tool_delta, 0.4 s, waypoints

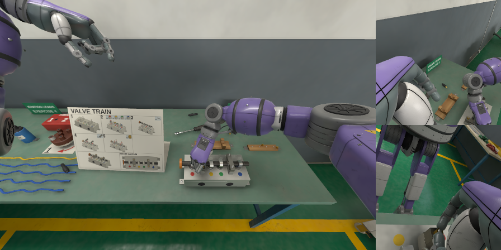R 55 468 259, -2 100 -4, -55 -5 -84, 0, tips 18 36 105, 19 57 107, 6 43 71, -10 40 63. L -224 88 345, 49 77 -40, -64 0 -77, 25, tips 15 -19 125, 15 -75 125, 6 -43 74, -10 -40 66. Base. Head 0 42. Camera 576, 0 67 74, 100 0 0

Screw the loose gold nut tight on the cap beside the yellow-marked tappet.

R500499499500498548500t502519489i504480487m500500495r500500495 L500500501500500500499t500500500i500500500m500500500r500500500 B500500500 E497496
